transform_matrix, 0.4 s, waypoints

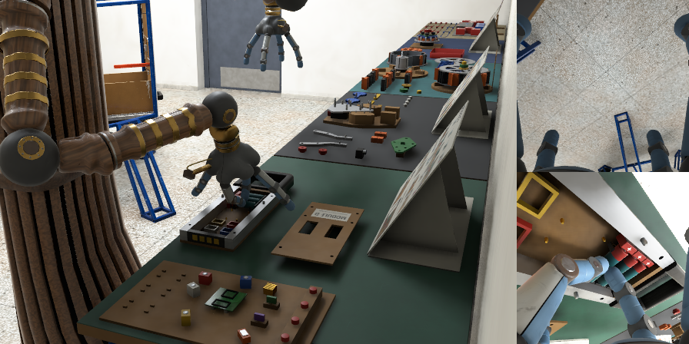R 477 -40 30, 2 38 -92, 4 92 38, 0, tips 0 -4 176, 131 0 170, 0 16 177, -130 0 169. L 249 868 216, 0 0 -100, 0 -100 0, 195, tips 0 110 179, 110 0 179, 0 -110 179, -110 0 179. Base. Camera 1000 -1324 619, -33 88 -35, 94 35 -1
right matrix: -0.999 0.036 0.019 0.477 0.040 0.924 0.380 -0.040 -0.004 0.381 -0.925 0.030; gripper: 0.000; thumb: 0.000 -0.004 0.176; index: 0.131 0.000 0.170; middle: 0.000 0.016 0.177; ring: -0.130 0.000 0.169
left matrix: 1.000 0.000 -0.002 0.249 0.000 -1.000 -0.001 0.868 -0.002 0.001 -1.000 0.216; gripper: 0.195; thumb: 0.000 0.110 0.179; index: 0.110 0.000 0.179; middle: 0.000 -0.110 0.179; ring: -0.110 0.000 0.179
base: 0.000 0.000 0.000

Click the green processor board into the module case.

right matrix: -0.999 0.038 0.016 0.489 0.041 0.940 0.340 -0.078 -0.002 0.340 -0.940 0.062; gripper: 0.015; thumb: 0.000 -0.015 0.178; index: 0.140 0.000 0.163; middle: 0.000 0.020 0.178; ring: -0.141 0.000 0.162
left matrix: 1.000 0.000 -0.001 0.249 0.000 -1.000 0.000 0.868 -0.001 0.000 -1.000 0.216
